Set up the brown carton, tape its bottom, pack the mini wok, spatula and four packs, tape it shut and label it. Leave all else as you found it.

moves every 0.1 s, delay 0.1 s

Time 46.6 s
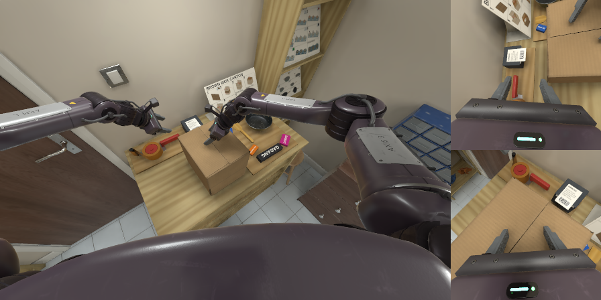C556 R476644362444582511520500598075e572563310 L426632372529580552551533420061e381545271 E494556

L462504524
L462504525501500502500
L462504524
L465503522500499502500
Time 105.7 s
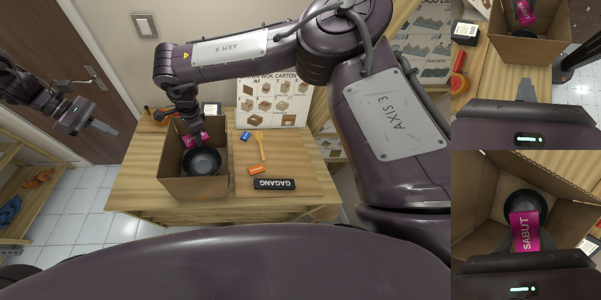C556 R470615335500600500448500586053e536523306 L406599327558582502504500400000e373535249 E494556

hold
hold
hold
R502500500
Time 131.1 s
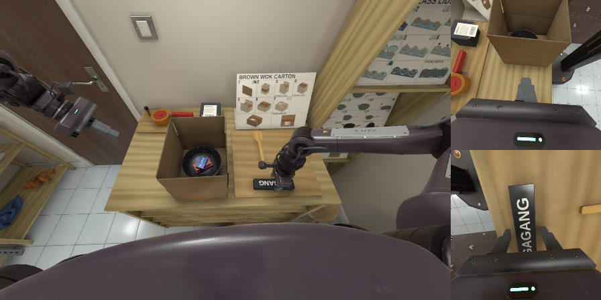C556 R553665310500600500501500600064e611553287 L406600327557582502504500400000e372535250 E494556

R500513499
R501507499
hold
hold
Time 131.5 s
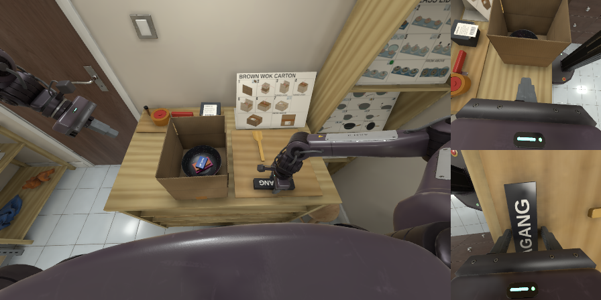C556 R553669311500600500501500600064e610557288 L406599327557582502504500400000e372535250 E494556

R500499499501500500460
R500499499501500500460
R500500499500500500460
hold
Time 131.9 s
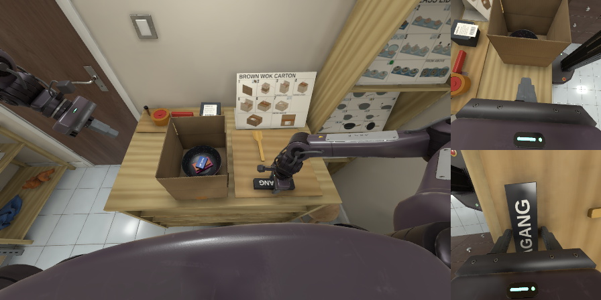C556 R553669310500600501501499600064e610557288 L406599327557582502504500400000e372535250 E494556

hold
R501499499500500500460
R501499499500500500460
R500499499500500500490
R500495499500500501490
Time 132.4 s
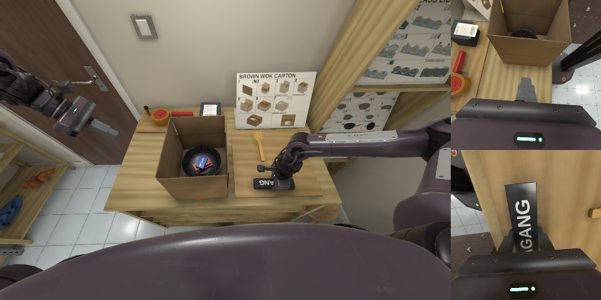C556 R553669310500600500501500600044e610557288 L406599327557582502504500400000e372535250 E494556

R500477499500500501490
R498458500
R494449500
R490449500500499499500
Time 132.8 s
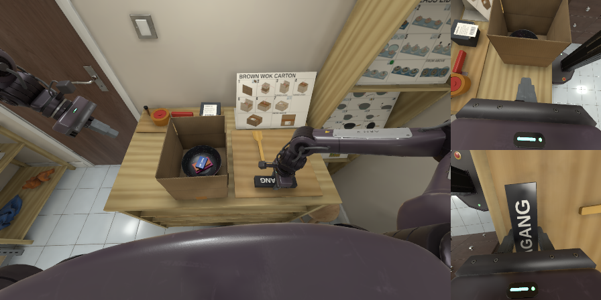C556 R552657311499600500501500600044e613551284 L405599327557582502504500400000e372535250 E494556

R487450502e496480505
R485451503499499500500e492477508
R484452502499498500500e489470509
R484451501e486462508
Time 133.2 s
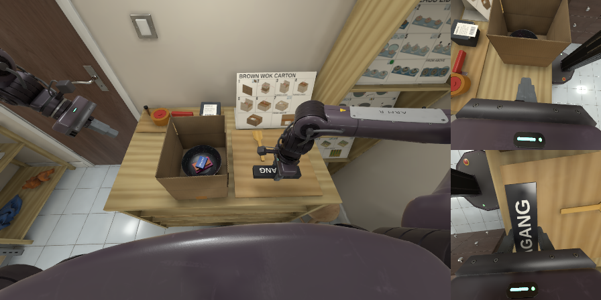C556 R547637312499600500500500600044e612544285 L406599327557582502504500400000e372535250 E494556

R485450501500499500500e484457504
R483452502500499500500e483456501
R477457503500499500500e476458504
R470463505500499500500e469464509
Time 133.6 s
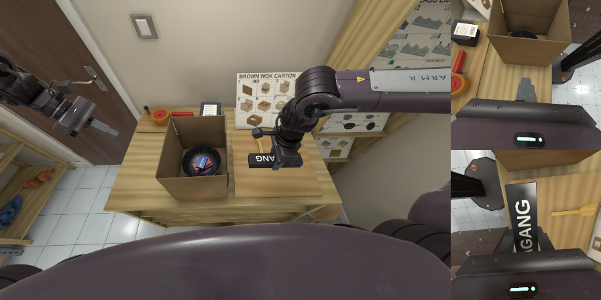C556 R538613313499600501497499600044e603521287 L406599327557582502504500400000e372535250 E494556

R461476507500499500500e463474517
R453489508e457485524
R450497508e454492525
R450499508500499501500e453496522
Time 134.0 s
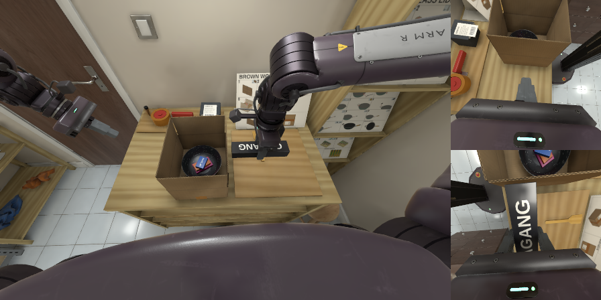C556 R522605316500600500496500600044e590514293 L406599328557582502504500400000e372535250 E494556

R451499508e453498519
R452498508e453500515
R452498507e452501512
R452499508e451503509
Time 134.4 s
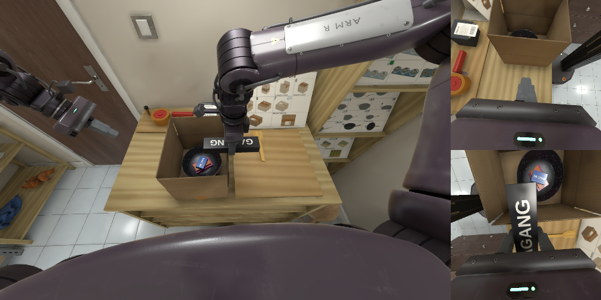C556 R500605320500600500496500600044e569512301 L406599327557582502504500400000e372535250 E494556

R451501508e450505506
R453506507e450508503
R463519505
R474530502
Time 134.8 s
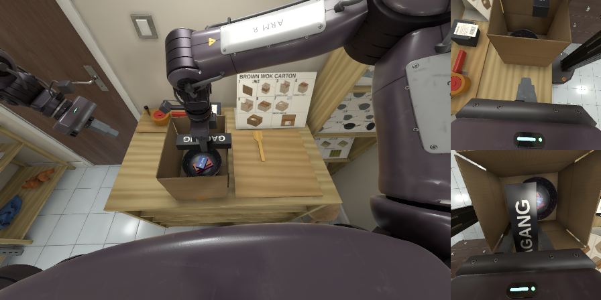C556 R478606324500600500496500600044e547514304 L406599327557582502504500400000e372535250 E494556

R488522500
R499507500
hold
hold
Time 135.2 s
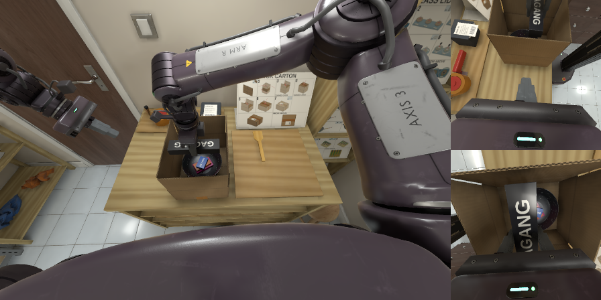C556 R470615324500600500496500600044e540520305 L406599327558582502504500400000e373535250 E494556

hold
hold
R501518499
R501536499
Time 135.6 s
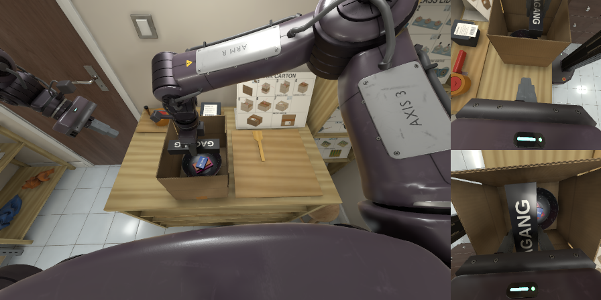C556 R470615324499600500496500600044e539520306 L406599327558582502504500400000e372535250 E494556

R502541499
R502540500e490523505
R501541499e488522503
R501541498
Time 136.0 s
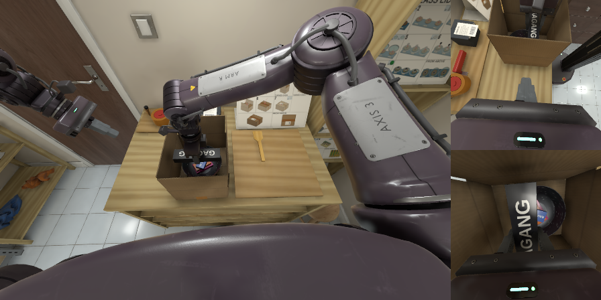C556 R470632325500600500496500600044e536530308 L406599327557582502504500400000e372535250 E494556

R501540498
R501538499
R501528499
R502515499
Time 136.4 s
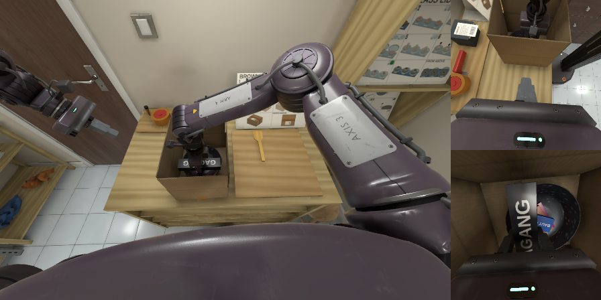C556 R470651324500600500496500600044e532541310 L406599327557582502504500400000e372535250 E494556

R501507499
R501504499500499500513
hold
hold
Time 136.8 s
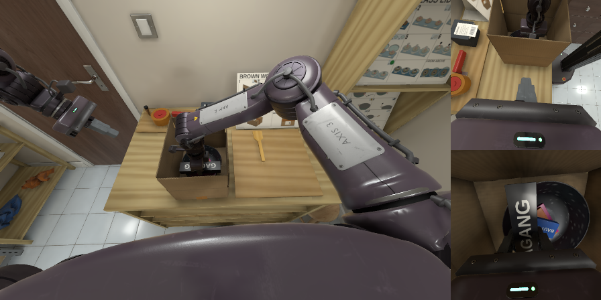C556 R470656324500600500495500600044e531544310 L406599327557582502504500400000e372535250 E494556

hold
hold
hold
hold
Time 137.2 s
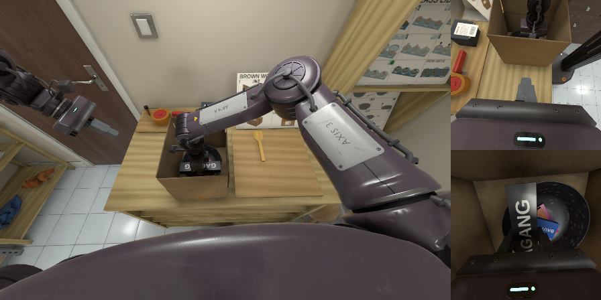C556 R470656325500600500495500600052e531544310 L406599327558582502504500400000e372535250 E494556

hold
R501496499
R502478499
R502458499
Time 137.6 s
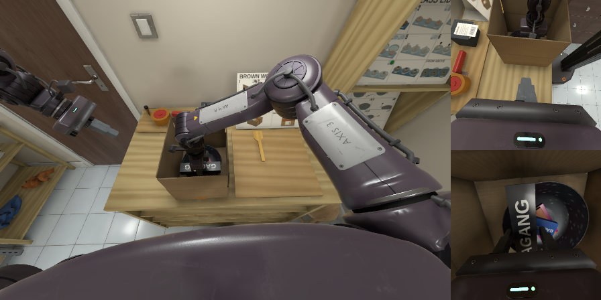C556 R470654324500600500495500600057e531544310 L406599327558582502504500400000e372535250 E494556

R502449499
R502449498
R503450498500497500500
R504450499500494500500
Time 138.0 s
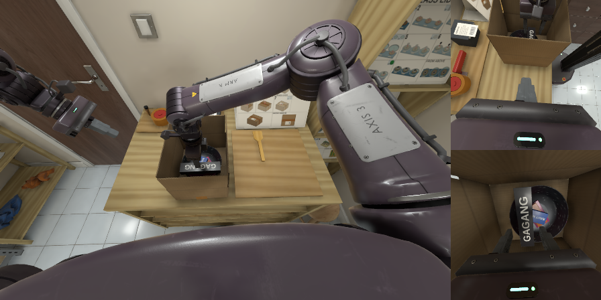C556 R470632325499600501494499600057e536532309 L406599327558582502504500400000e372535250 E494556

R506450500500490500500e507470491
R510452501500486500500e509469489
R520459507500482499500e515473490
R531469514500480499500e521479492
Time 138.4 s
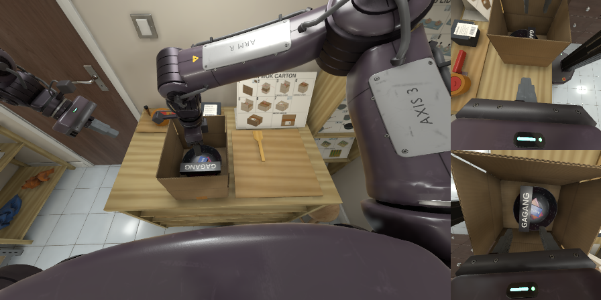C556 R474610325499600501476499597057e542518305 L406599327558582502504500400000e372535250 E494556

R539483521499480500500e525486494
R543494525499480500500e525491496
R544499525500480500500e523494497
R544500525501480500500e522495496
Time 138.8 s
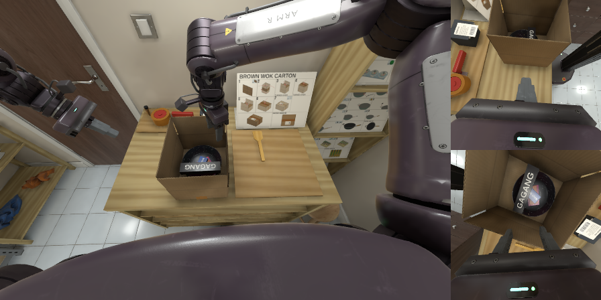C556 R490604335499600500447500585057e554511302 L406599327557582502504500400000e372535250 E494556

R543501525501481500500
R543503524500481500500
R542510523500480500500e518511504
R540519523501481500479e520523510
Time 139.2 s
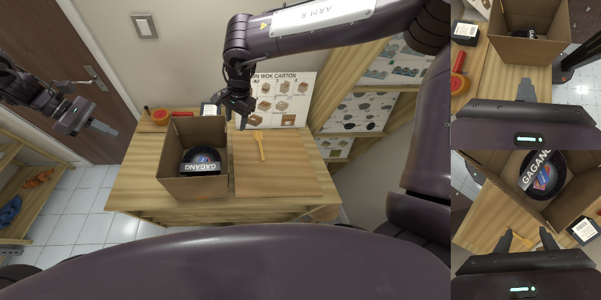C556 R509606347499600500424499565057e564509301 L406599327558582502504500400000e372535250 E494556

R538528520501482499500e518529512
R534532518500482499500e514530511
R532534517500482500500e511529509
R531534516501483500500e510529508
